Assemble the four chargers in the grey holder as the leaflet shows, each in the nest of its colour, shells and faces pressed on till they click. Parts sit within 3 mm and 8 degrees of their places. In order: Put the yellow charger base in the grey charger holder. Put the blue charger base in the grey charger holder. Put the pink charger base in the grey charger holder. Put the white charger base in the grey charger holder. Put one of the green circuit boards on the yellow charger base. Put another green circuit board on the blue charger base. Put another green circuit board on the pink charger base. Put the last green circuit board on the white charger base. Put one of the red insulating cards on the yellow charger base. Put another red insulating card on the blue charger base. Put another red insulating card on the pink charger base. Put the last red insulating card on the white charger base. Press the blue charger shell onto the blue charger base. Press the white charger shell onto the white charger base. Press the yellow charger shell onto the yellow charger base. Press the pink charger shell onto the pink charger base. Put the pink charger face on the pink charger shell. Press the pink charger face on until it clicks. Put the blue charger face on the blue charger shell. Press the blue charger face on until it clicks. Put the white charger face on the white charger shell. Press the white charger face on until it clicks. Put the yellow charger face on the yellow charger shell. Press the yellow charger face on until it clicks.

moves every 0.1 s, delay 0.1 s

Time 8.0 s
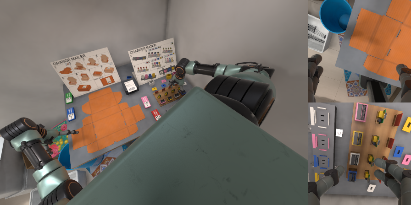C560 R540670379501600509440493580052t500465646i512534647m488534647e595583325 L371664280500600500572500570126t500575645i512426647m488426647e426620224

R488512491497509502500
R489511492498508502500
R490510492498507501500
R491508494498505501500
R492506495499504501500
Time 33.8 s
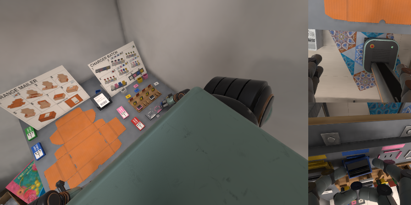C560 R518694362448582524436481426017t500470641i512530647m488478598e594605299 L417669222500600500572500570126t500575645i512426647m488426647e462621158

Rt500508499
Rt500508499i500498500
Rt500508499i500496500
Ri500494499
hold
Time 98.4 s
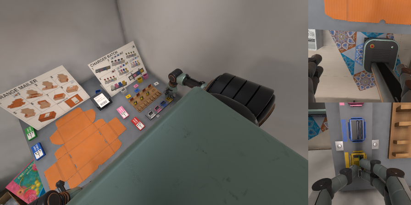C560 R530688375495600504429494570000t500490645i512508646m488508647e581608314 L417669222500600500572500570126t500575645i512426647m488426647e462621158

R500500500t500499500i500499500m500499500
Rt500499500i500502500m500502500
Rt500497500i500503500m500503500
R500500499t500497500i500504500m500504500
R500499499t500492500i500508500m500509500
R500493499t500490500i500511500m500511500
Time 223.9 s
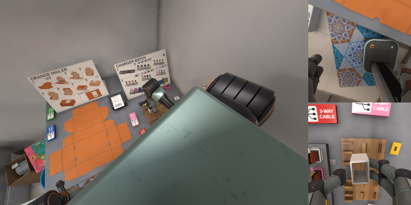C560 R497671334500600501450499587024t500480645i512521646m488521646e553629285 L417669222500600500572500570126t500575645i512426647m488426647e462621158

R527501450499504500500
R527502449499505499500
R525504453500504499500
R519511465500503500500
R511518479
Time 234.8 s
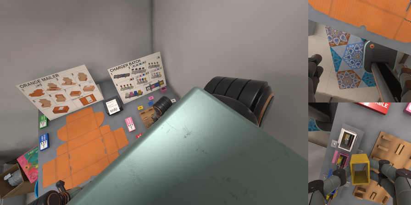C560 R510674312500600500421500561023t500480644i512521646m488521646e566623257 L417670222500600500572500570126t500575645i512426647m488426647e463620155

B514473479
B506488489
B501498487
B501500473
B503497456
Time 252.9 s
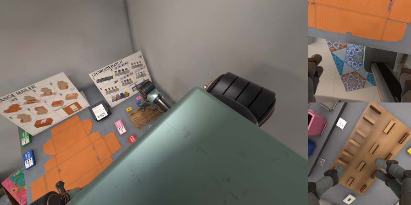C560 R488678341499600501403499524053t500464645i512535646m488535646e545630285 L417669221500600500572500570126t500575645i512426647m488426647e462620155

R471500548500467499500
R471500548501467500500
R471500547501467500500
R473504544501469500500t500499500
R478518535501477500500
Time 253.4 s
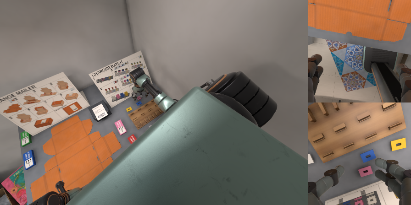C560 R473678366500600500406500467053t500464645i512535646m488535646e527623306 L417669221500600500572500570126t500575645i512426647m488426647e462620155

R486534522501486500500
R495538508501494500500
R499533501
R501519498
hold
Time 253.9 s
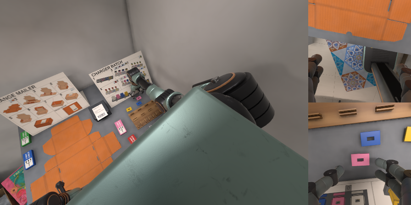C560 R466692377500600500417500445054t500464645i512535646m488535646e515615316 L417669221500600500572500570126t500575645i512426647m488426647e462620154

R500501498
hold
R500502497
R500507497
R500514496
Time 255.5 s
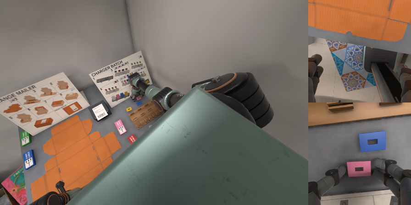C560 R466701377500600500416500445047t500467645i512531646m488532647e512614318 L417669221500600500572500570126t500575645i512426647m488426647e462620155

Rt500504500i500498500m500497500
Rt500505499i500497499m500496499
hold
R500501498t500504499i500497499m500496499
Rt500504499i500497500
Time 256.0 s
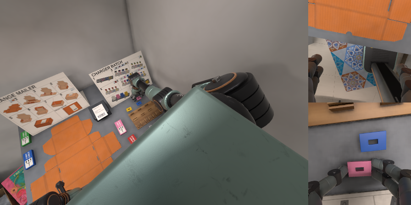C560 R466701377500600500416500445040t500471645i512528646m488528646e513614318 L417669221500600500572500570126t500575645i512426647m488426647e462620155

R500499498
R500489498m500498500
R500475498
R501461497m500497500
R503453494
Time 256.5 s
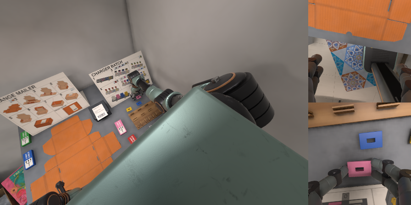C560 R466692376500600500416500445039t500472645i512528646m488528646e516616315 L417669221500600500572500570126t500575645i512426647m488426647e462620154

R509457484
R516464473499499500500
R523480462
R526492456
R528499451500499499500
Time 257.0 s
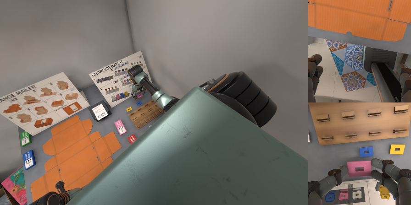C560 R473677365499600500417499445039t500471645i512528646m488528646e525623308 L417669221500600500572500570126t500575645i512426647m488426647e462620155

R528501451
R528501453500499500500
R528501453499499500500
R528501452499498499500
R527501453
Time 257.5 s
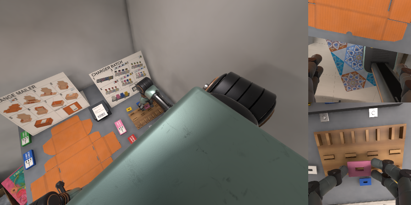C560 R488676342499600500418500443039t500471645i512528646m488528646e543629288 L417669221500600500572500570126t500575645i512426647m488426647e462620155

R527501452500499500500
R528501452500499500500
R527502454
R525504457500499499500
R518509468
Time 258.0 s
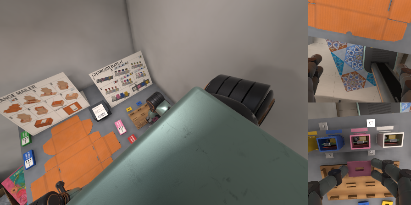C560 R502677318500600500419500441039t500471645i512528646m488528646e557627264 L417669221500600500572500570126t500575645i512426647m488426647e462620155

R511514479
R505512490
hold
hold
hold
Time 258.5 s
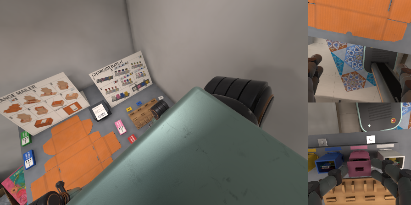C560 R506681311500600500419500441039t500471645i512528646m488528646e561623253 L417669221500600500572500570126t500575645i512426647m488426647e462620156

hold
hold
hold
R499501499
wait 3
R500503498493500501500
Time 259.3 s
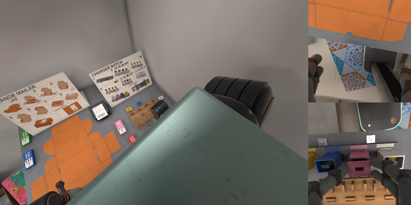C560 R506681311500600500419500441039t500472645i512528646m488528646e561623253 L417669221500600500572500570126t500575645i512426647m488426647e462620155

R500504499487500501500
R501505500487500500500
R501505500492500500500
R500504499
R499502498499500500500
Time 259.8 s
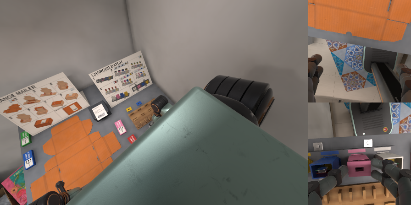C560 R506683311500599485419491442039t500471645i512528646m488527646e564625264 L417669221500600500572500570126t500575645i512426647m488426647e462620155

hold
R500501500
R501501501504500500500
R500502500508500501500
R500503496511500501500
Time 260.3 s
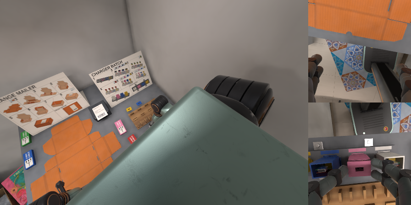C560 R506683312500599488419492441039t500471645i512528646m488527646e565625265 L417669221500600500572500570126t500575645i512426647m488426647e462620155

R500503495511500501500
R500502496508500500500
hold
hold
hold
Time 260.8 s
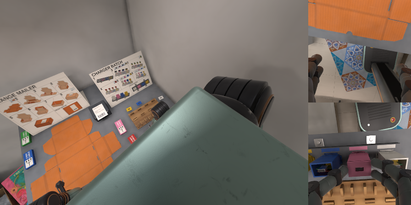C560 R506684311499600500419499441039t500472645i512528646m488528646e563623254 L417669221500600500572500570126t500575645i512426647m488426647e462620156

hold
hold
Rt500503500
R500500499t500501500i500499500m500499500
Rt500499500i500501500m500501500
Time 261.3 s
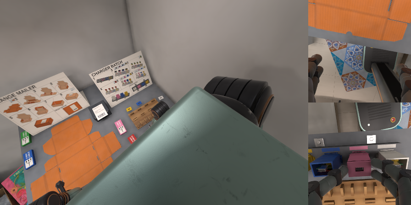C560 R506684311499600500419499441039t500471645i512528646m488528646e563623254 L417669221500600500572500570126t500575645i512426647m488426647e462620156

R500500499t500498500i500502500m500502500
Rt500497500i500503500m500503500
R500499498t500496500i500504500m500504500
R501494499500500499500t500496500i500504500m500504500
R503490500
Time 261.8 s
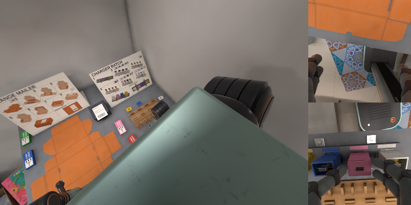C560 R507683311499600500419499441048t500467645i512532646m488532647e563623254 L417669221500600500572500570126t500575645i512426647m488426647e462620156

R507491504t500498500i500502500m500502500
R512495507
R514500509
R514504509
R509508505
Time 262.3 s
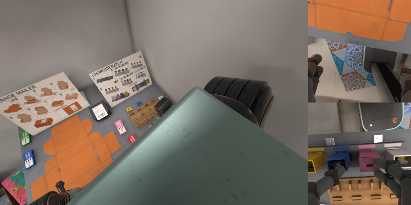C560 R511680315500600500419500441051t500465645i512533646m488533647e570622261 L417669221500600500572500570126t500575645i512426647m488426647e462620155

R503510500
R500511498
R501513498m500502501
R502513499i500503501
Ri500503502
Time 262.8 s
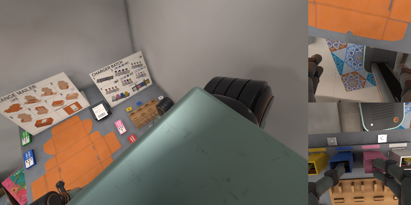C560 R512683317499600500419499441050t500465645i512532645m488532646e574621265 L417670222500600500572500570126t500575645i512426647m488426647e462620157

Rt500500501i500504502m500504502
hold
R501511500t500498502i500505503m500505502
R499501502i500506503m500506502
R494491507t500497501
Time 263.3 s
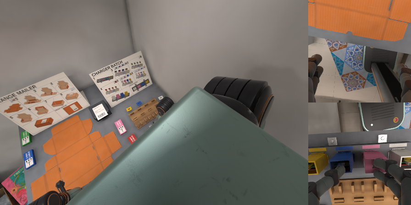C560 R512682317499600500420499441050t500466645i512533646m488533646e574621266 L417670222500600500572500570126t500575645i512426647m488426647e462620157

R480488521m500505501
R467490532t500500499i500500499m500499499
R461495538i500498498
R460498541m500497499
R462500541i500498499
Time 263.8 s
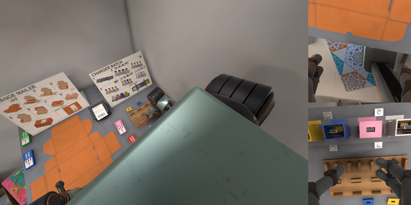C560 R499678330500600500419500441055t500464645i512536647m488536647e560627275 L417669221500600500572500570126t500575645i512426647m488426647e462620155

R462500542i500499500
R461500541
R461500540
R460500541501499500500
R463503539
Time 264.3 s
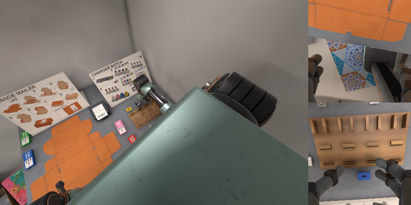C560 R479678352500600499419500441054t500464645i512535647m488535647e536628293 L417669221500600500572500570126t500575645i512426647m488426647e462620155

R471518531
R480534520
R491539508
R497533502
R501520498
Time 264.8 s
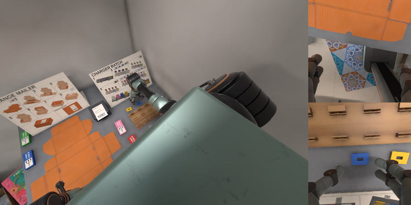C560 R468691364500600499420500440054t500464645i512535647m488535647e521623305 L417669221500600500572500570126t500575645i512426647m488426647e462620155

hold
hold
hold
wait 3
R501500499
hold
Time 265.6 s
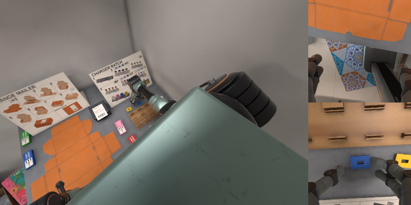C560 R468694364500600500420500440054t500464645i512535647m488535647e520623305 L417669221500600500572500570126t500575645i512426647m488426647e462620155

hold
hold
R500507498
R500514497
R499517497
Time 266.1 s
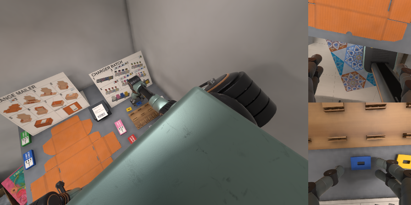C560 R468696364500600500420500440054t500464645i512535647m488535647e520623305 L417669221500600500572500570126t500575645i512426647m488426647e462620155

R499514497500500501500
R500509497
hold
hold
hold
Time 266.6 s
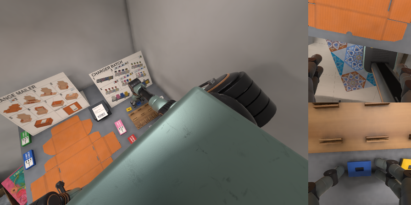C560 R468701364499600500420499440054t500464645i512535647m488535647e519622306 L417669221500600500572500570126t500575645i512426647m488426647e462620155

Rt500504500i500496500m500496500
Rt500505500i500495500m500495500
Rm500495500
Rt500505500i500495500m500495500
Rt500505500i500495500m500496500
Rt500502500i500499500m500499500
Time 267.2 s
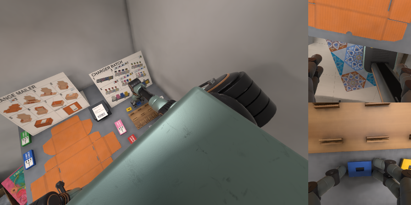C560 R468701364499600500420499440045t500468645i512531647m488529647e520622306 L417669221500600500572500570126t500575645i512426647m488426647e462620155

Rt500505499i500496499m500497499
Rt500505499m500496499
hold
hold
hold
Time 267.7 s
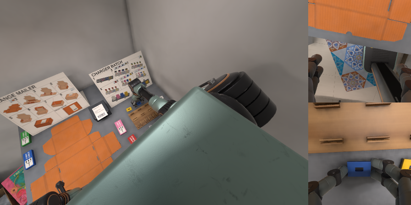C560 R468701364499600500420500440039t500471645i512528646m488527646e520622305 L417669221500600500572500570126t500575645i512426647m488426647e462620155

hold
R499499498i500498500
R499489498
R500475499
R501461498
R503453495
R512457486499498499500
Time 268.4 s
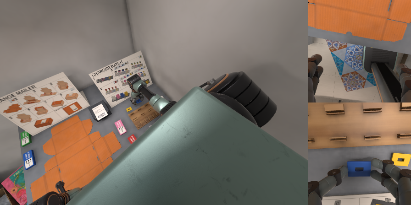C560 R468687363499600500420499440039t500471645i512528646m488527646e522624303 L417669221500600500572500570126t500575645i512426647m488426647e462620155

R521465476499496499500
R530481466500494500500
R535493461500493500500
R537500459500492499500
R537501458499492499500
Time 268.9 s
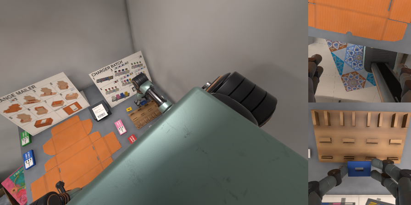C560 R481677349499600500425500433039t500471645i512528646m488527646e535628294 L417669221500600500572500570126t500575645i512426647m488426647e462620155

R535501460499492499500
R535502461500492499500
R527505469500494500500
R519509478500496500500
R509507489
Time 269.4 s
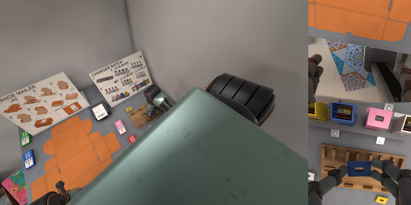C560 R498678332500600500435500424039t500471645i512528646m488527646e555629279 L417669221500600500572500570126t500575645i512426647m488426647e462620155

R503504495
hold
hold
B500500499
B498502489
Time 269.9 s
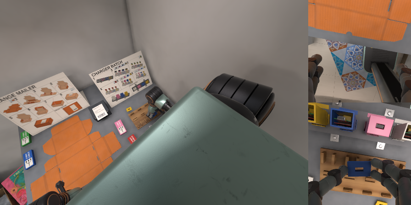C560 R499679330500600500435500424039t500471645i512528646m488527646e558628276 L417669221500600500572500570126t500575645i512426647m488426647e462620155

B494506472
B491511454
B489513444
B489513444
B490510453
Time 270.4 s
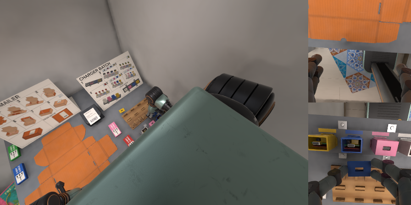C560 R499679330500600500435500424039t500471645i512528646m488527646e556628278 L417669221500600500572500570126t500575645i512426647m488426647e463620155

B494506471
hold
hold
hold
hold
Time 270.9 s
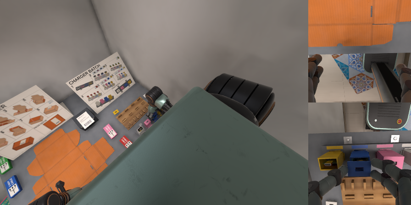C560 R499679330500600500435500424039t500471645i512528646m488527646e558628276 L417669221500600500572500570126t500575645i512426647m488426647e462620155

hold
R500504496501498499500
R499507496501497498500
R499506497500497499500
hold
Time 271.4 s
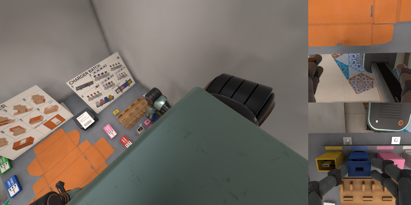C560 R499681330502600501437501422039t500471645i512528646m488527646e556628275 L417669221500600500572500570126t500575645i512426647m488426647e462620155

hold
hold
R500502500499500492500
R500503500498500486500
R497504500498500487500
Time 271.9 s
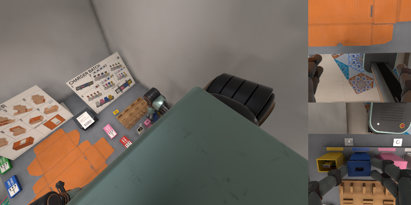C560 R499681330510599499438506422039t500471645i512528646m488527646e549629274 L417669221500600500572500570126t500575645i512426647m488426647e461620155

R498505499498500492500
R500504498
R501502498500500499500
R499501498i500497500
R497500499501500501500
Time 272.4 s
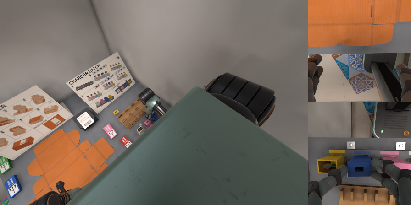C560 R499683330518598497439509421039t500471645i512528646m488527646e544630274 L417669221500600500572500570126t500575645i512426647m488426647e462620155

R498501499501500504500
R501502498501500508500
R503503498501500510500
R503503498502500511500
R501502499501500508500
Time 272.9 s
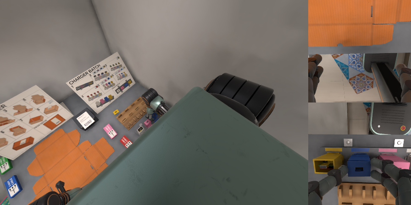C560 R499684330505600499438502422039t500471645i512527647m488527646e553629274 L417669221500600500572500570126t500575645i512426647m488426647e462620155

hold
hold
hold
hold
Rt500503500m500498500
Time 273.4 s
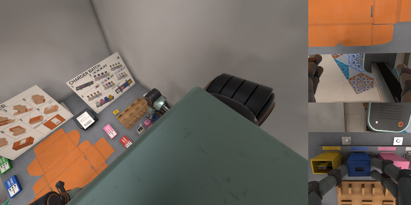C560 R499684330502600499438500422039t500471645i512527647m488527646e555628275 L417669221500600500572500570126t500575645i512426647m488426647e462620155

R500499498t500501500i500499500m500499500
Rt500499500i500501500m500501500
Rt500497500i500503500m500503500
Rt500496500i500504500m500504500
R500499499t500496500i500505500m500505500
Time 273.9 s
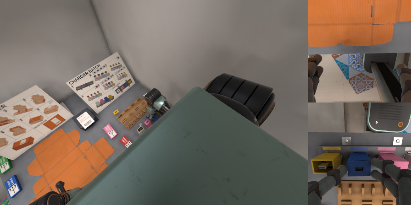C560 R499683330502600499438500422043t500469645i512529647m488528646e555628275 L417669221500600500572500570126t500575645i512426647m488426647e462620155

R501494500501502501500i500504500m500504500
R503490501502504501500m500503500
R507491505503503499500t500499500m500502500
R510494510505502497500
R511498513506500496500
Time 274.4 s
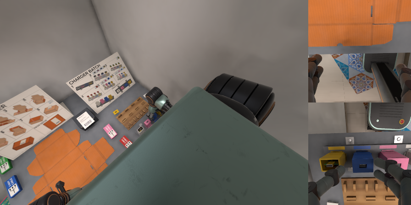C560 R501680332502600502435503424050t500466645i512533647m488533646e557628276 L417669221500600500572500570126t500575645i512426647m488426647e462620155

R511501511505500496500
R507506506503500497500
R503510501
R500511499501500499500
R500513499
